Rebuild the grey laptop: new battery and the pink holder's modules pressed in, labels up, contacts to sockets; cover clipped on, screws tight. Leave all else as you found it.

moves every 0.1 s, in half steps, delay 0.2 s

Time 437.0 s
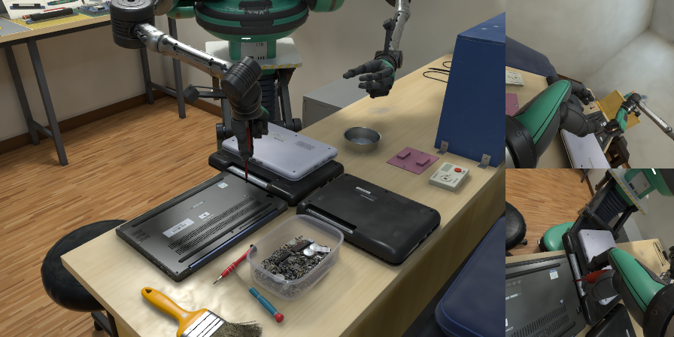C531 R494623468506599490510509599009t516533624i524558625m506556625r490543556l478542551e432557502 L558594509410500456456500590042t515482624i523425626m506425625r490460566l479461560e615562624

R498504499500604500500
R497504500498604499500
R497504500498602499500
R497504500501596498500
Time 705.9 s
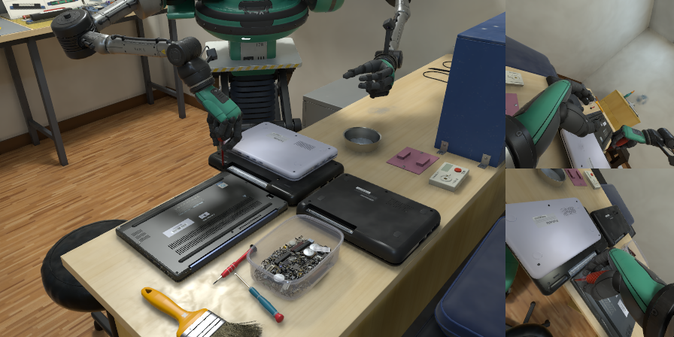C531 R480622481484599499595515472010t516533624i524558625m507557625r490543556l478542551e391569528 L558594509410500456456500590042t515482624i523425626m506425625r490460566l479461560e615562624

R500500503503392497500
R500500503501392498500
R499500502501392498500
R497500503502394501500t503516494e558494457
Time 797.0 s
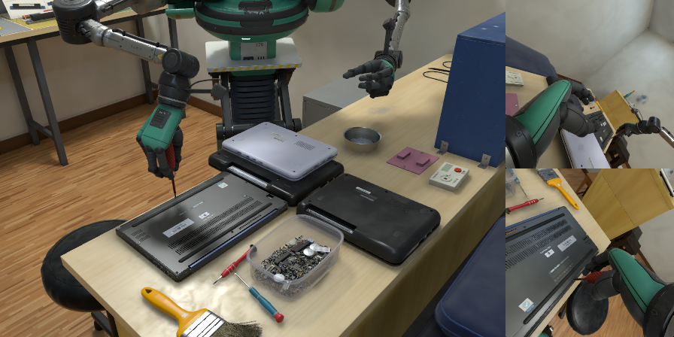C531 R453624454501598517450516415010t516533624i525559625m506556625r490543556l478542551e397558518 L558594509410500456456500590042t515482624i523425626m506425625r490460566l479461560e615562624

R503498503501392498500
R503498503498386499500
R503498503497388497500
R503498503500394497500e482490519
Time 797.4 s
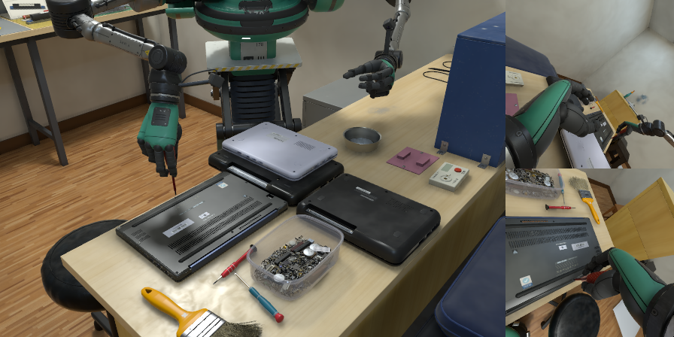C531 R454622454493598517498517401010t516533624i525559625m506556625r490543556l478542551e392555523 L558594509410500456456500590042t515482624i523425626m506425625r490460566l479461560e615562624

R502498501500398497500
R502496501500400497500
R502498501500398497500
R502498501500394497500
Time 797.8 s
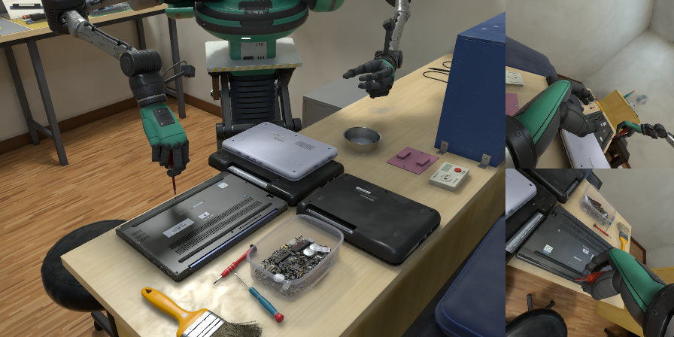C531 R454622455483598507568517429010t516533624i525559625m506556625r490543556l478542551e388554527 L558594508410500456456500590042t515482624i523425626m506425625r490460566l479461560e615562624

R500500503501392498500
R500498503501388498500e544508458
R502498504501386498500
R500498503500386500500
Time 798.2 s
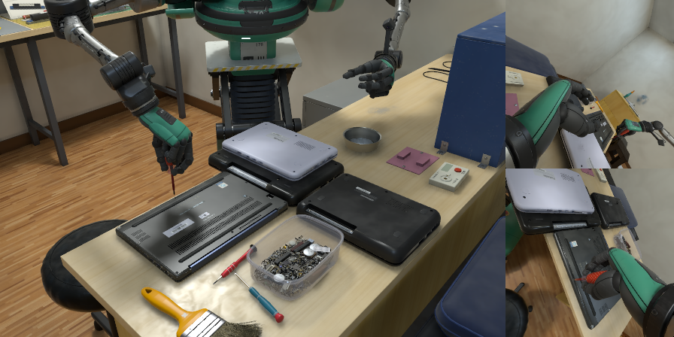C531 R454622455483598494599516495010t516533624i525559625m506556625r490543556l478542551e392557523 L558594508410500456456500590042t515482624i523425626m506425625r490460566l479461560e615562624

R499502502500386500500
R499502502502386501500e565496457
R499500502500408503500
R498498499500450503500
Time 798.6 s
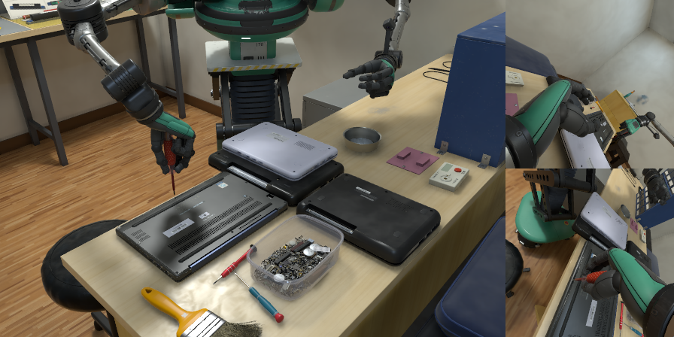C531 R454623455494599484570515570010t516533624i525559625m506556625r490543556l478542551e403559514 L558595508410500456456500590042t515482624i523425626m506425625r490460566l479461560e615562624

hold
hold
R500504500
R501508498
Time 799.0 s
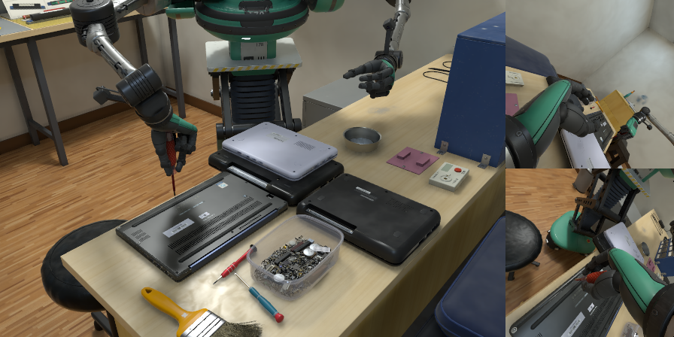C531 R455623455500599484535515592010t516533624i525559625m506556625r490543556l478542551e410558509 L558595508410500456456500590042t515482624i523425626m506425625r490460566l479461560e615562624

hold
Rt503516495
hold
hold
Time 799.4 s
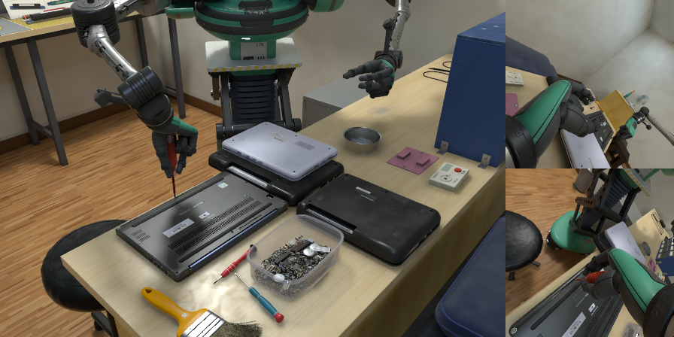C531 R455624455500599484535515592010t516533624i525559625m506556625r490543556l478542551e411558509 L558595508410500456456500590042t515482624i523425626m506425625r490460566l479461560e615562624

R498500499
hold
R498500499
hold
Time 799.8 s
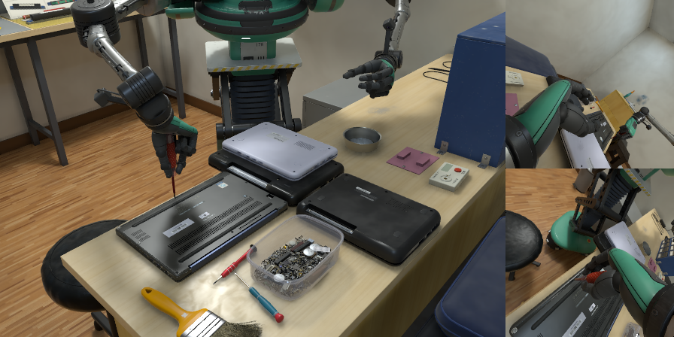C531 R454624455500599484535515592010t516533624i525559625m506556625r490543556l478542551e411558509 L558595508410500456456500590042t515482624i523425626m506425625r490460566l479461560e615562624

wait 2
R502500501
R503500500
R503500500
hold
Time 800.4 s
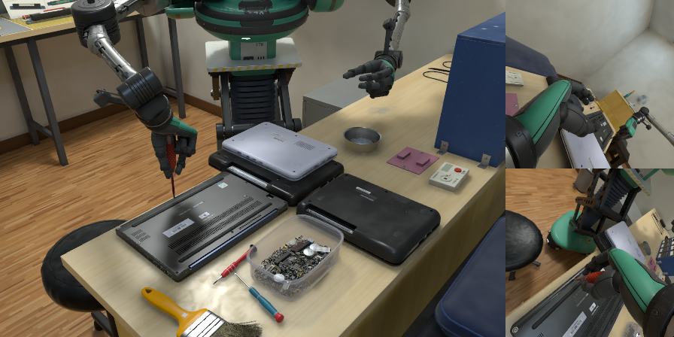C531 R454624454500599484535515592010t516533624i525559625m506556625r490543556l478542551e411558509 L558595508410500456456500590042t515482624i523425626m506425625r490460566l479461560e615562624

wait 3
R502498501
hold
R503498500
R502500501t501517494i497490496m500497499
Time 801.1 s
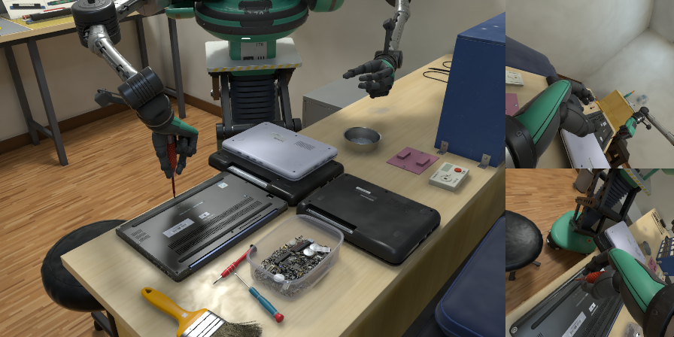C531 R455624455500599484535515592010t517533624i525559625m506556625r490543556l478542551e411558509 L558595508410500456456500590042t515482624i523425626m506425625r490460566l479461560e615562624

R502502501
hold
hold
hold
R497500500
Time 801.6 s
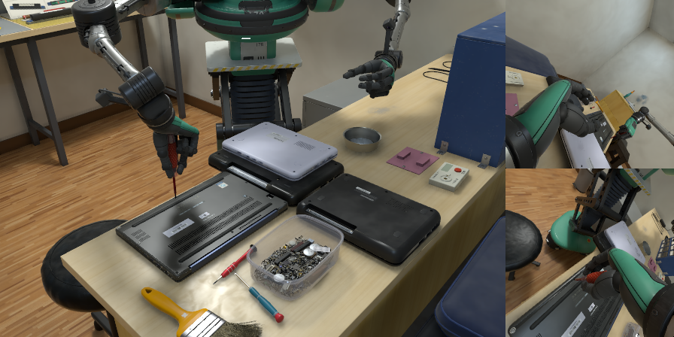C531 R455624455500599484535515592010t516533624i524559625m506556625r490543556l478542551e412558509 L558594509410500456456500590042t515482624i523425626m506425625r490460566l479461560e615562624

hold
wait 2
R500502500500508500500
R500502500500520500500
R498502499500534500500
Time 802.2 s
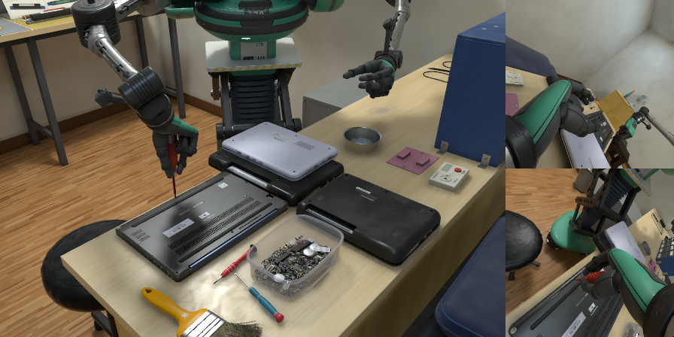C531 R455624455500599484535515592010t516533624i524559625m506556625r490543556l478542551e411558509 L558595508410500456456500590042t515482624i523425626m506425625r490460566l479461560e615562624

R498504499500546500500
R500504497500560500500
R500504497500576500500
R498504499500582500500
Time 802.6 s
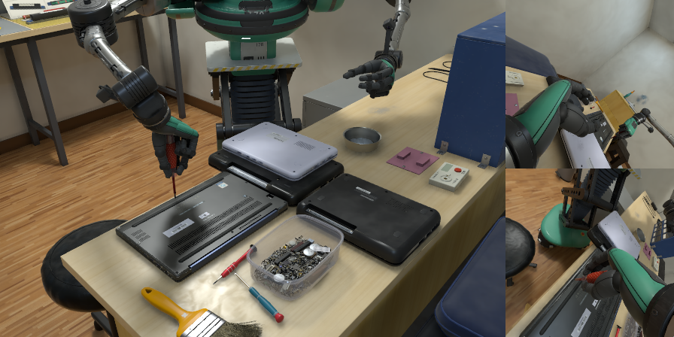C531 R455624454496599484555516582010t516533624i524559625m506556625r490543556l478542551e408559511 L558595509410500456456500590042t515482624i523425626m506425625r490460566l479461560e615562624

R497504500501582498500
R497504500501574498500
R497504500500560500500
R500504500500540500500
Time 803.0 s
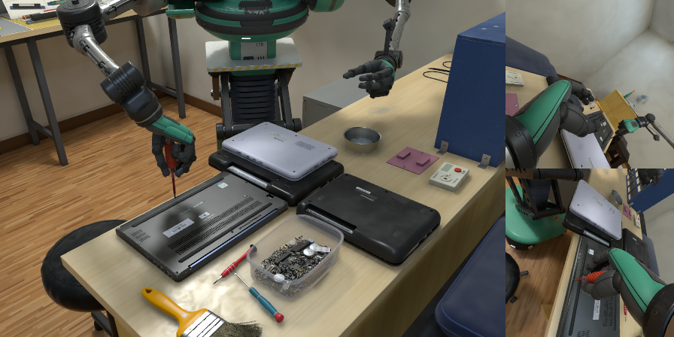C531 R455624454488599489590516540010t516533624i524559625m506557625r490543556l478542551e399560517 L558595509410500456456500590042t515482624i523425626m506425625r490460566l479461560e615562624

R500504500500520500500
hold
hold
R499504502500502500500
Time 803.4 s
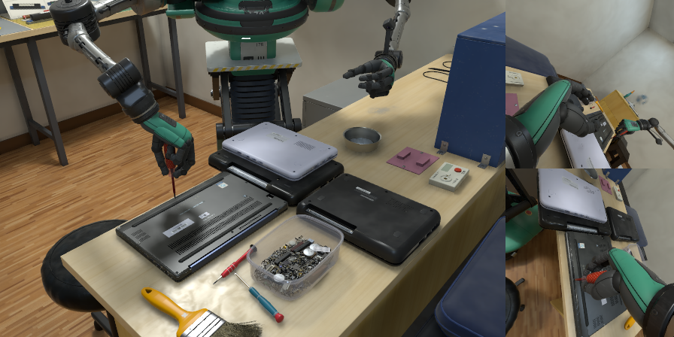C531 R454624454485599493598516510010t516533624i524559625m506557625r490543556l478542551e395560521 L558594509410500456456500590042t515482624i523425626m506425625r490460566l479461560e615562624

R500504500500514500500
R500504500500528500500
R498504499500544500500
R498506499501556498500
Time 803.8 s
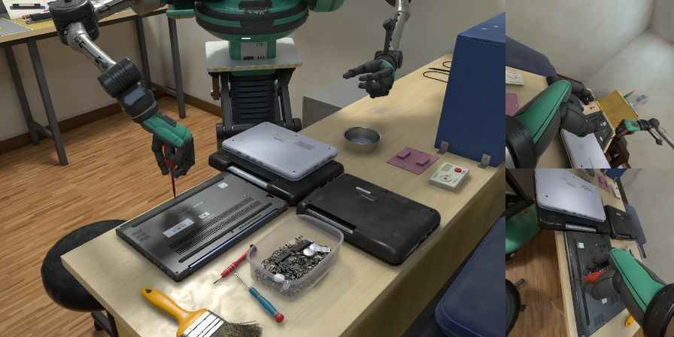C531 R454624454485599493599516506010t516533624i524559625m506556625r490543556l478542551e394560522 L558595509410500456456500590042t515482624i523425626m506425625r490460566l479461560e615562624

R498506499501568498500
R498504499500576500500
R498504499500578500500
R497506500500574500500
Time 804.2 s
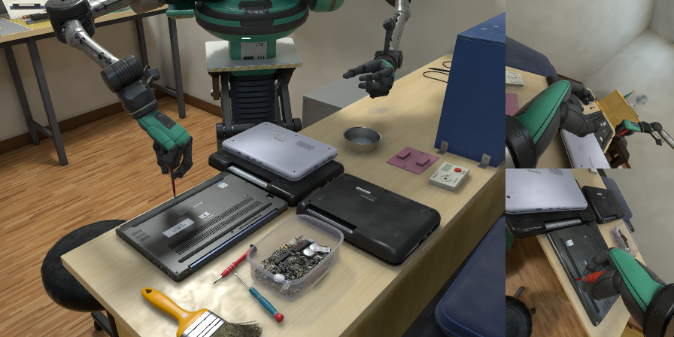C531 R454624454484599500594515468010t516533624i524559625m506556625r490543556l478542551e390559526 L558594509410500456456500590042t515482624i523425626m506425625r490460566l479461560e615562624

R499506502500566500500
R499504502500554500500
R500504500502532501500t501516494i498491497
hold
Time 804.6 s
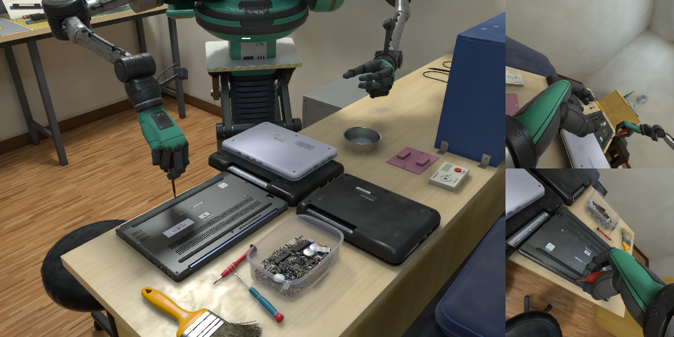C531 R454624454486599508565515425010t516533624i524559625m506556625r490543556l478542551e388558528 L558594509410500456456500590042t515482624i523425626m506425625r490460566l479461560e615562624

hold
hold
R499504502500508500500
R499506502501520498500
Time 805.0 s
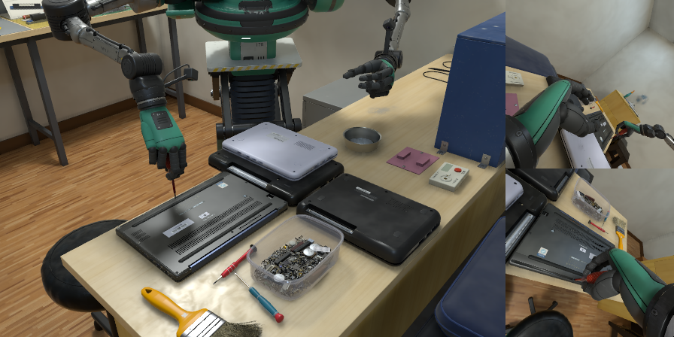C531 R454624454487599510553516417010t516533624i523559625m506556625r490543556l478542551e388558528 L558594509410500456456500590042t515482624i523425626m506425625r490460566l479461560e615562624

R497506500501536498500
R500506500500548500500
R500504500502560501500
R497506500502572501500
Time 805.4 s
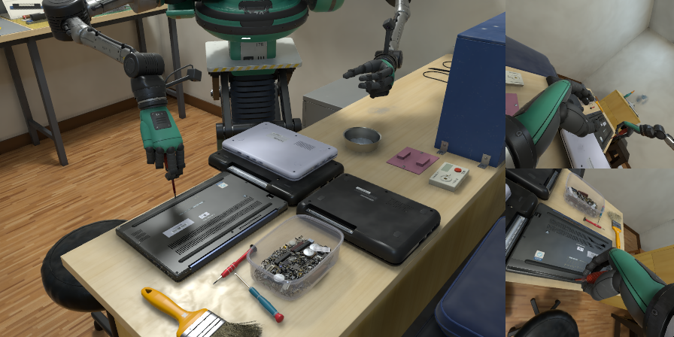C531 R453624454489599512541515410010t516533624i523559625m506556625r490543556l478542551e388559528 L558594509410500456456500590042t515482624i523425626m506425625r490460566l479461560e615562624

R497506500500578500500
R499504502500580500500
R499504502502574501500
R500504500502564501500
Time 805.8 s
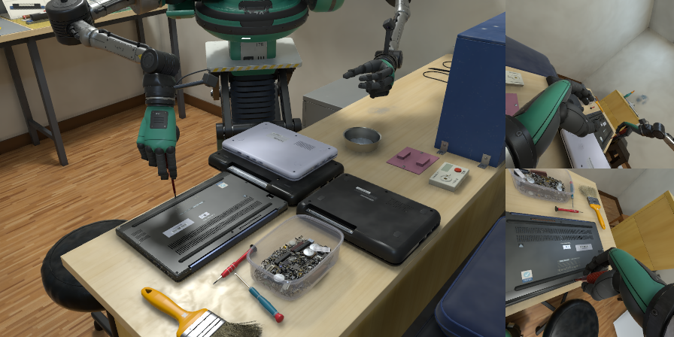C531 R453624454496599516494516401010t515533624i523559625m506556625r490543556l478542551e391561525 L558594509410500456456500590042t515482624i523425626m506425625r490460566l479461560e615562624

R500504500502544501500
hold
hold
R502504501500500500500
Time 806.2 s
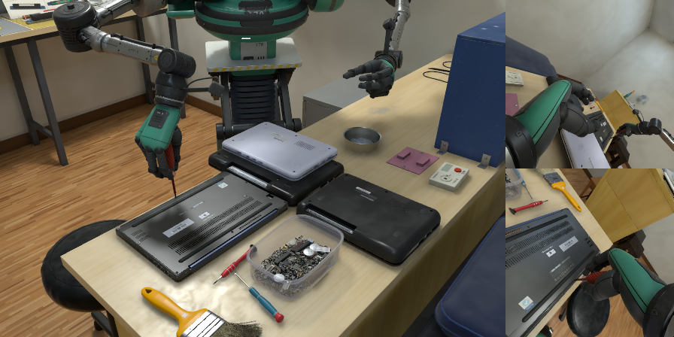C531 R453624454503599517452516414010t515533624i523559625m506556625r490543556l478542551e396563521 L558594509410500456456500590042t515482624i523425626m506425625r490460566l479461560e615562624

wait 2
R500496500
R502490501500492500500
R503490500500454500500
R503494500500412500500e463478530
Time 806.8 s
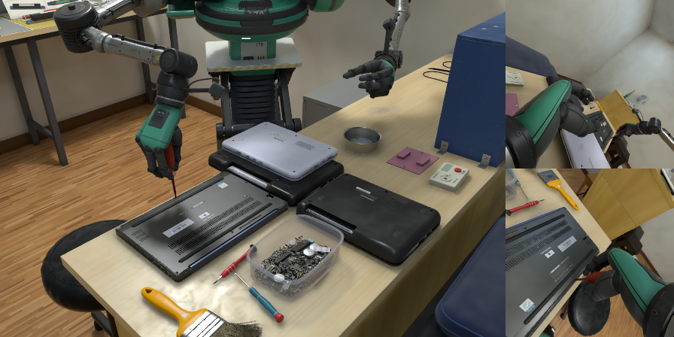C531 R453624454503599517450516415010t515533624i523559625m506556625r490543556l478542551e397563520 L558595509410500456456500590042t515482624i523425626m506425625r490460566l479461560e615562624

R502498501500392500500
R504498501500386500500
R506498502498388499500
R504498501498390499500
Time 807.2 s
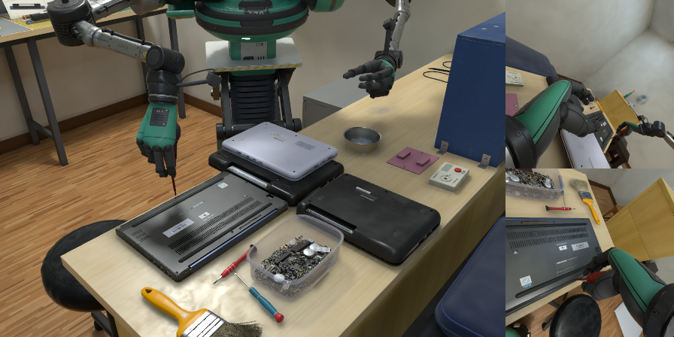C531 R454623454494598517499517401010t515533624i523559625m506556625r490543556l478542551e391560525 L558594509410500456456500590042t515482624i523425626m506425625r490460566l479461560e615562624

R503498503498392499500
R502498504500394497500i499491497m500496498
R502498504500392497500e515500481
R502498504500388497500
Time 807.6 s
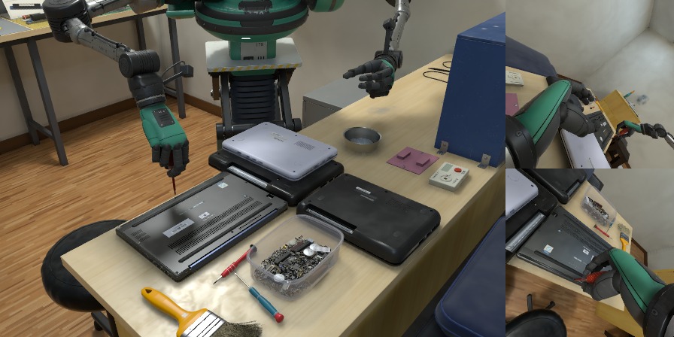C531 R454623454483598508570517431010t515533624i523559625m506556625r490543556l478542551e388559528 L558595508410500456456500590042t515482624i523425626m506425625r490460566l479461560e615562624

R503498503498386499500
R502498504500386500500
R499500504503386500500
R499500504503386500500e562502452
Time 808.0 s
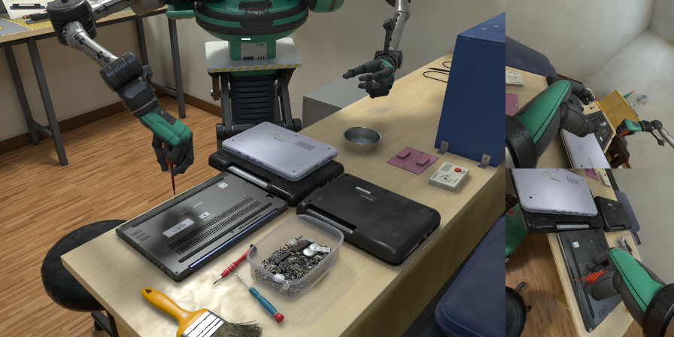C531 R454623455484598493599516502010t515533624i524559625m506556625r490543556l478542551e393561523 L558594508410500456456500590042t515482624i523425626m506425625r490460566l479461560e615562624

R499500504500384500500
R499500502500386500500
R499500502502418501500
R499498502502464501500
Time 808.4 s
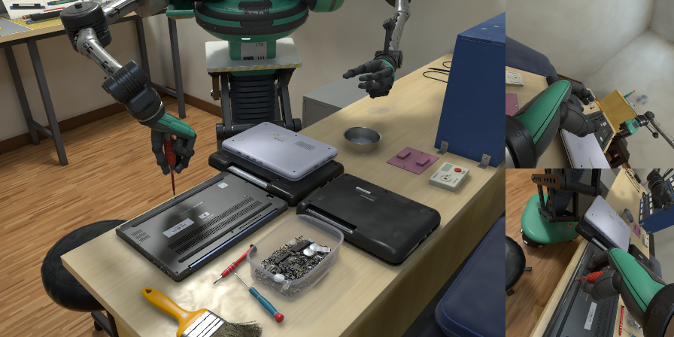C531 R454623455494599484565516574010t515533624i524559625m506556625r490543556l478542551e405562514 L558594508410500456456500590042t515482624i523425626m506425625r490460566l479461560e615562624

hold
hold
R501502496
R502502494
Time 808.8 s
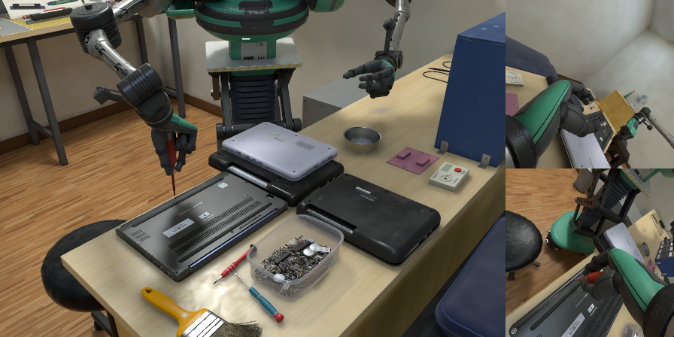C531 R454623456500599483535515592010t515533624i524559625m506556625r490543556l478542551e410562510 L558595508410500456456500590042t515482624i523425626m506425625r490460566l479461560e615562624

R501504496
R500504497
R500504500
hold
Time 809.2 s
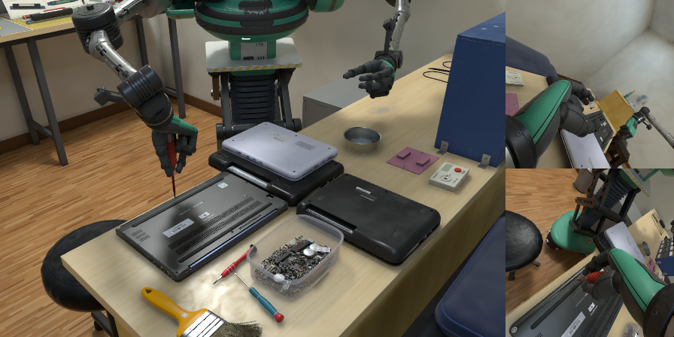C531 R455623455500599484535515592010t515533624i524559625m506556625r490543556l478542551e411562510 L558595508410500456456500590042t515482624i523425626m506425625r490460566l479461560e615562624

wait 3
R500500500
Rt502516495m499495498
hold
hold
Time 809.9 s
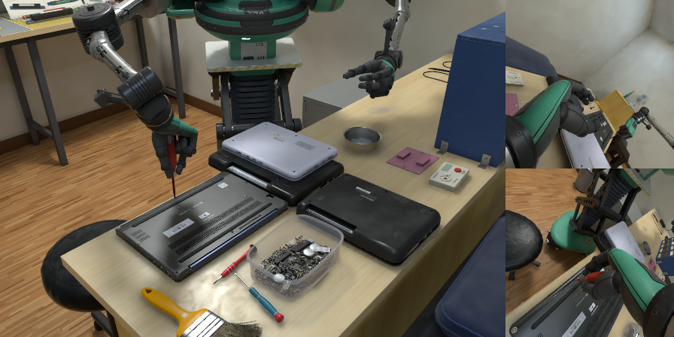C531 R455624455500599484535515592010t515533624i524559625m506556625r490543556l478542551e411562510 L558595508410500456456500590042t515482624i523425626m506425625r490460566l479461560e615562624

R502500501500498500500
R502498501
hold
hold
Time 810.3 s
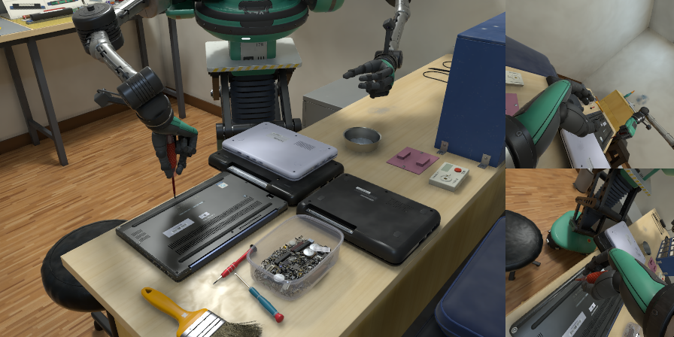C531 R455624455500599484535515593009t516533624i524559625m505556625r490543556l478542551e412562510 L558595508410500456456500590042t515482624i523425626m506425625r490460566l479461560e615562624

R500500500
R500502500
hold
hold
hold
R499500502
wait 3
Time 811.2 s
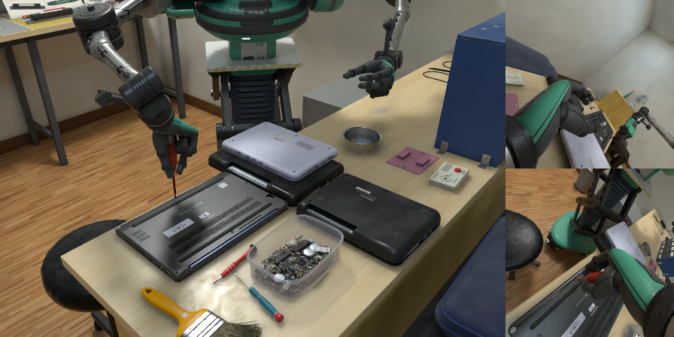C531 R455624455500599484534515593009t516533624i524559625m505556625r490543556l478542551e412562510 L558595509410500456456500590042t515482624i523425626m506425625r490460566l479461560e615562624

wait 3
R498498499
R498496499
hold
hold
R499500502
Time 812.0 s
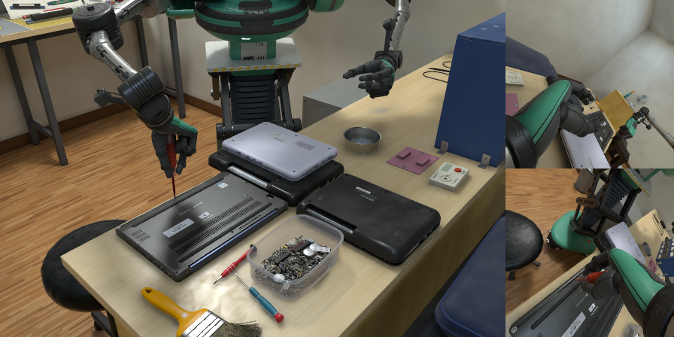C531 R455624455500599484534515593009t516533624i524559625m505556625r490543556l478542551e411562510 L558595508410500456456500590042t515482624i523425626m506425625r490460566l479461560e615562624

R499502502
hold
hold
R500500500
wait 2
R501500498
R501502498
hold
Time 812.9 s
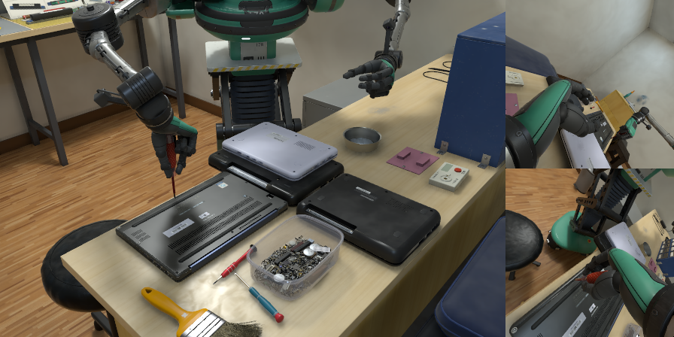C531 R454624455500599484534515593009t516533624i524559625m505556625r490543556l478542551e411562510 L558595508410500456456500590042t515482624i523425626m506425625r490460566l479461560e615562624

hold
R500502500500508500500
R501502498500520500500
R501502498500534500500
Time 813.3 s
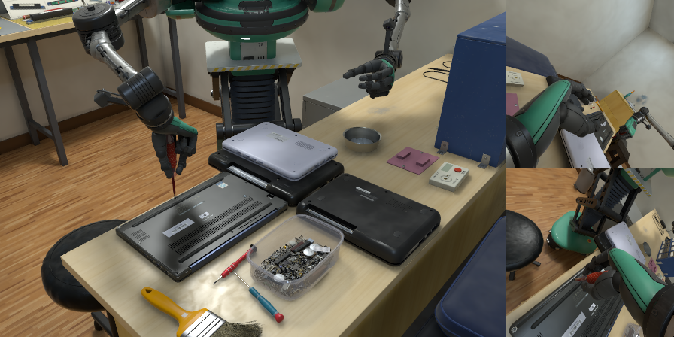C531 R455624455500599484535515593009t516533624i524559625m505556625r490543556l478542551e412562510 L558595509410500456456500590042t515482624i523425626m506425625r490460566l479461560e615562624

R501504498500548500500
R501504498500562500500
R498504499500576500500
R498504499498582499500
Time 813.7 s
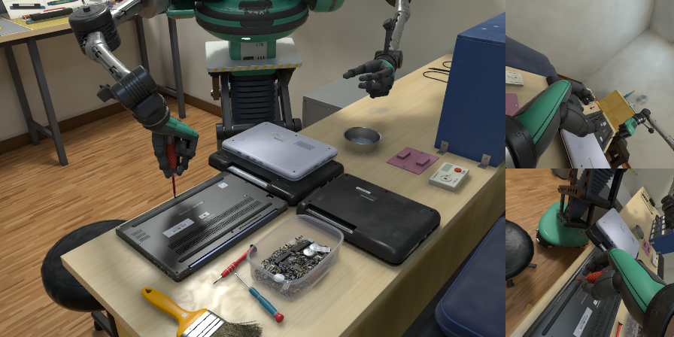C531 R455624454495599484559516579009t516533624i524559625m505556625r490543556l478542551e409563512 L558594509410500456456500590042t515482624i523425626m506425625r490460566l479461560e615562624

R498504499498582499500
R498504499501574498500
R498504499501562498500
R499504502500542500500
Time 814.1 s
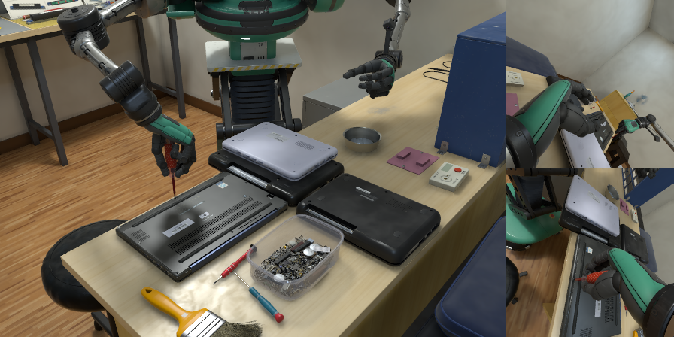C531 R455624454487599489592516535009t516533624i524559625m505556625r490543556l478542551e400565518 L558594509410500456456500590042t515482624i523425626m506425625r490460566l479461560e615562624

R499504502500520500500
hold
hold
R499504502500502500500
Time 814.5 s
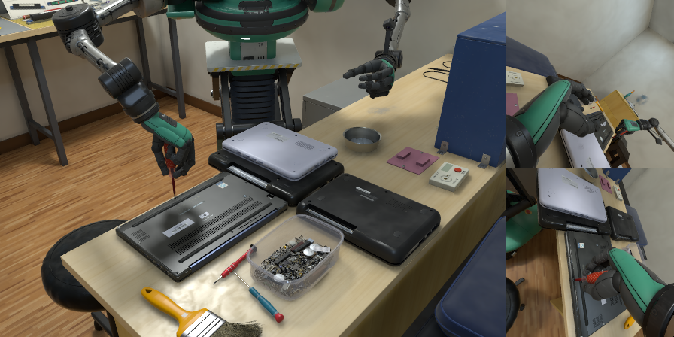C531 R454624454485599492598516511009t516533624i524558625m505556625r490543556l478542551e395565522 L558595509410500456456500590042t515482624i523425626m506425625r490460566l479461560e615562624

R499504502500514500500i497490497m501497499
R499504502500530500500
R499504502500544500500
R499506502503556500500
